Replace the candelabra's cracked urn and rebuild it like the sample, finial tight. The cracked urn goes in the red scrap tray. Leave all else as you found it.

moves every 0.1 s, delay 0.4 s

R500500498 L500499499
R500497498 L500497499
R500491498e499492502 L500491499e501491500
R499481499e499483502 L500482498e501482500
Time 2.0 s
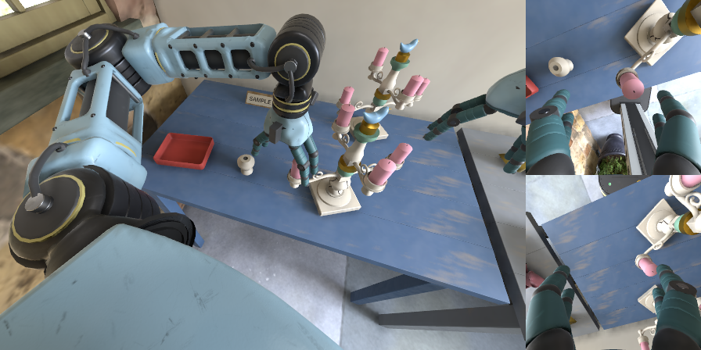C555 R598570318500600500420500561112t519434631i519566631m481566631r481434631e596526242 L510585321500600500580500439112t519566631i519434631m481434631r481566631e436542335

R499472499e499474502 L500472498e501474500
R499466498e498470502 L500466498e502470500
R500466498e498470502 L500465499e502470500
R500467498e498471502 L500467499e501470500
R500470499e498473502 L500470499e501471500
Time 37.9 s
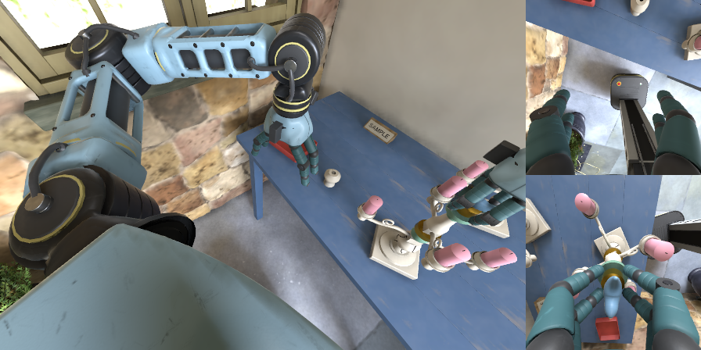C555 R596584294500600500419500441024t519480632i519520631m481521631r481480631e612532218 L510585321500600500580500439112t519566631i519434631m481434631r481566631e436541335

R500499499500579501500
R500499499500579501500
R499499498500578500500e497492500
R499499499500578500500
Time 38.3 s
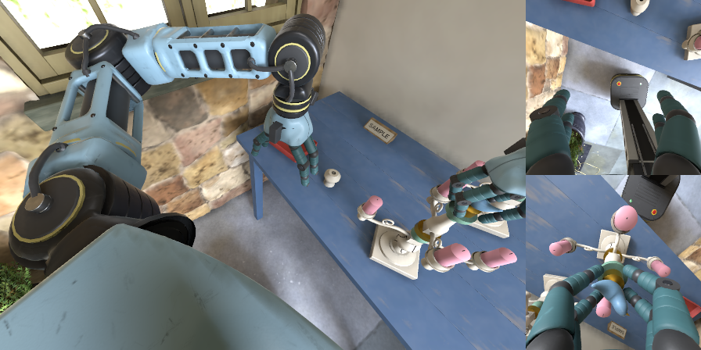C555 R596585294500600500407500537024t519480632i519520631m481521631r481480631e612530218 L510585321500600500580500439112t519566631i519434631m481434631r481566631e436542335

R499499499500578500500e495489501
R499500499500579501500
R500500499500579500500e495489501
R500499499500579500500
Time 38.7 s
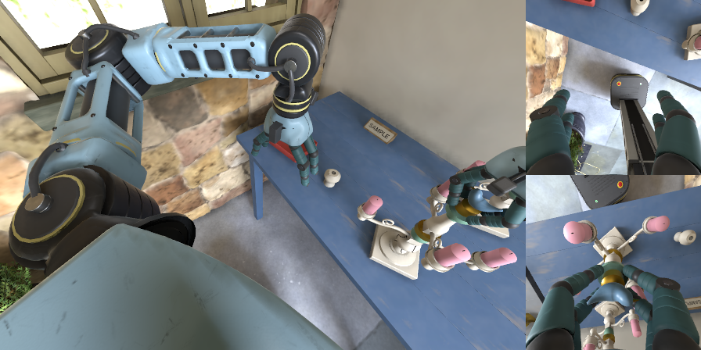C555 R596584294500600500471500596024t519480632i519520631m481521631r481480631e611527218 L510585321500600500580500439112t519566631i519434631m481434631r481566631e436542335

R500499498500579500500e495489501
R499499499501579500500t500506500i500495500m500494500r500505500
R499500499501579500500e494488501
R499499499500565500500t500506500i500495500m500494500r500505500
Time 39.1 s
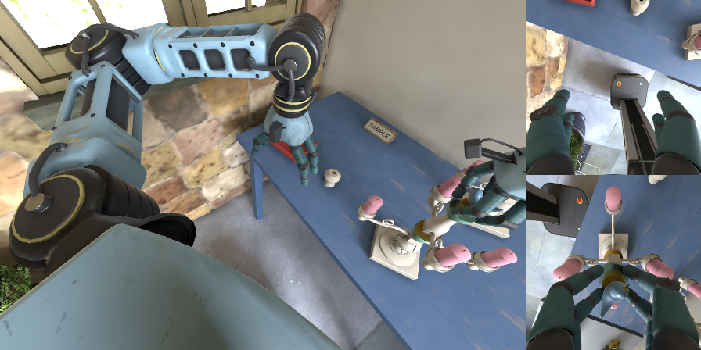C555 R595584294500600500556500583024t519480632i519520631m481521631r481480631e610524218 L510585321500600500580500439112t519566631i519434631m481434631r481566631e436542335

R500499498500542500500t500505500i500495500m500494500r500505500
Ri500495500m500499499r500505500
Rt500504499i500496499m500495498r500504499
R499500499t500508496i500490496m500488495r500510496
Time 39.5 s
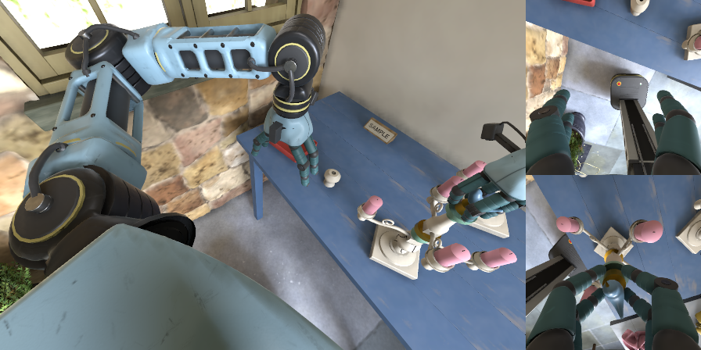C555 R596585294500600500600500507017t519484632i519517631m481517632r481483631e608521218 L510585321500600500580500439112t519566631i519434631m481434631r481566631e436542335

Rt500508496i500489495m500487495r500510495
R499499499500496500500t500507497i500490496m500489496r500509496
R499499499500475500500r500507497
R499498499500452500500i500491496m500490496r500508497e503507501
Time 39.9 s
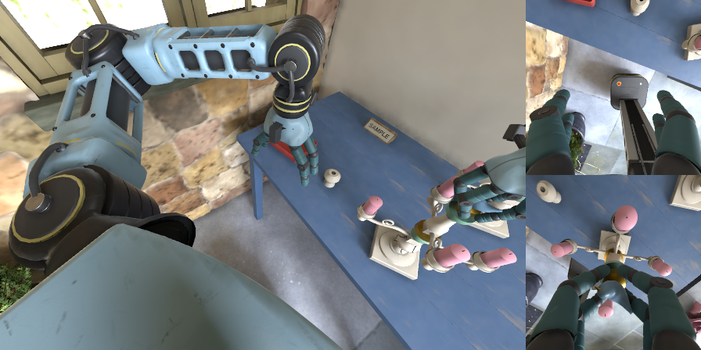C555 R596585294500600500596500471009t519489632i519513631m481513631r481488631e607519218 L510585321500600500580500439112t519566631i519434631m481434631r481566631e436542335

R499498499500434500500
R499498499500426500500t499506498i500490496e504510501
R499498499500423500500m500490496r500509497
R499498499500423500500i500489495r500509496e504510501
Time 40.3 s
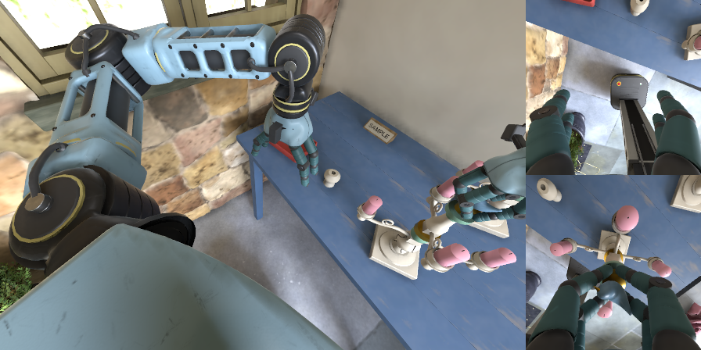C555 R596585294500600500596500473003t519492630i519511630m481509630r481491629e607519218 L510585321500600500580500439112t519566631i519434631m481434631r481566631e436542335

R499498499500423500500i500491497r500508497
R498498499500423500500t499504498i500493497m500493497r500505497e503508502
R498498499501422499500t499503499i500495498m500495498r500504498
R498498499501422499500t499502499i500496499m500497499r500502499
